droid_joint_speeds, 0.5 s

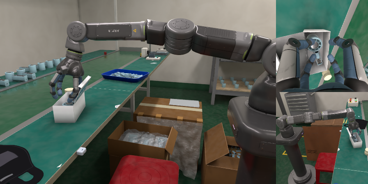R joints 11 78 64 28 127 -73 -140, 763 77 842, 24 19 -95, 87 -47 12, 58, tips 0 -37 146, 36 0 146, 0 36 146, -37 -1 147. Camera 284 733 1111, 25 -91 -32, -96 -27 0

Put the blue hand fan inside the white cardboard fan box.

[-0.04, -0.13, 0.02, -0.02, -0.05, 0.05, 0.05, 0.61, 0.000, 0.000, 0.000, 0.000, 0.000, 0.000, 0.000, 0.000, 0.000, 0.000, 0.000, 0.000]
